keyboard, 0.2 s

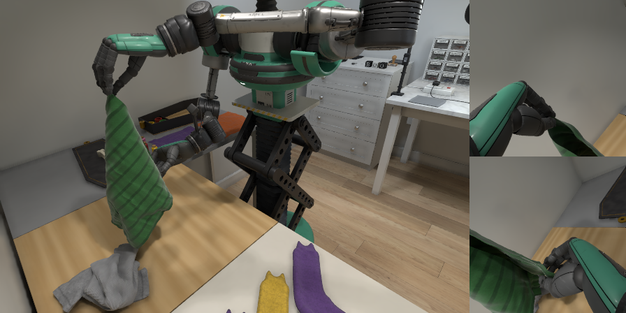R -237 395 604, -30 32 -90, -93 13 36, 8, tips 15 36 124, 21 58 125, 4 60 125, -13 59 122, -28 60 109. L -254 135 532, -54 82 -19, 77 58 28, 0, tips 14 -39 126, 20 -51 126, 5 -50 125, -13 -47 122, -28 -49 109. Base. Camera 1330, -2 50 87, 100 5 0

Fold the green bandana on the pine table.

R> x4 thumb 0 5 -1 index 0 -2 0 middle 0 -3 0 ring 0 -4 0 little 1 -4 0
